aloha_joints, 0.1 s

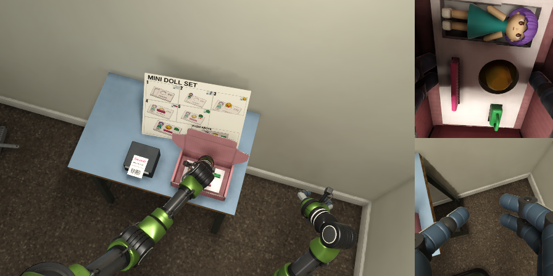R joints 30 18 121 52 -106 89, 582 -390 1151, 60 -14 -79, -23 -97 0, 33, tips 0 -25 145, 12 25 147, -12 25 146. L joints -24 28 55 -21 -47 -148, 652 -4 823, 1 1 -100, 100 -2 1, 99, tips 0 59 145, 12 -57 147, -12 -57 147. Torso joints 696. Base. Camera 133 -53 2477, 38 4 -92, 26 -96 6
[-0.423, 0.491, 0.960, -0.363, -0.821, -2.577, 0.79, 0.000, 0.059, 0.145, 0.012, -0.057, 0.147, -0.012, -0.057, 0.147, 0.532, 0.315, 2.118, 0.906, -1.858, 1.556, 0.26, 0.000, -0.025, 0.145, 0.012, 0.025, 0.147, -0.012, 0.025, 0.146, 0.696, 0.000, 0.000, 0.000]

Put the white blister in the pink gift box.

[-0.423, 0.493, 0.956, -0.362, -0.822, -2.578, 0.83, 0.000, 0.060, 0.145, 0.012, -0.062, 0.146, -0.012, -0.063, 0.146, 0.532, 0.315, 2.117, 0.906, -1.858, 1.556, 0.24, 0.000, -0.025, 0.146, 0.012, 0.024, 0.147, -0.012, 0.023, 0.147, 0.696, 0.000, 0.000, 0.000]
